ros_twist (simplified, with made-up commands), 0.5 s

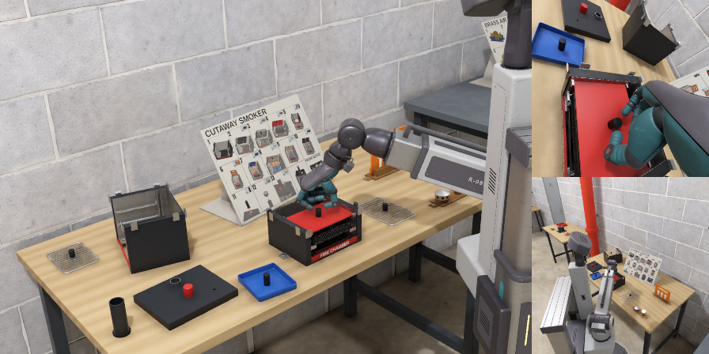R 180 579 104, -1 -11 -99, 16 98 -12, 12, tips 17 26 104, 17 70 105, 7 36 85, -8 31 76, -19 32 70. Base. Camera -1453 802 959, 91 -5 -41, -8 -100 -6

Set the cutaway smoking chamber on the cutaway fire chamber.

twist: {linear: {x: 0.001, y: 0.000, z: 0.055}, angular: {x: 0.00, y: 0.00, z: 0.00}}
gripper: {position: 0.012}
thumb: {thumb_x: 0.000, thumb_y: 0.000, thumb_z: 0.000}
index: {index_x: 0.000, index_y: 0.000, index_z: 0.000}
middle: {middle_x: 0.000, middle_y: 0.001, middle_z: 0.003}
ring: {ring_x: -0.002, ring_y: 0.001, ring_z: 0.003}
little: {little_x: 0.000, little_y: 0.002, little_z: 0.002}
cmd_vel: {linear: {x: 0.000, y: 0.000}, angular: {z: 0.000}}
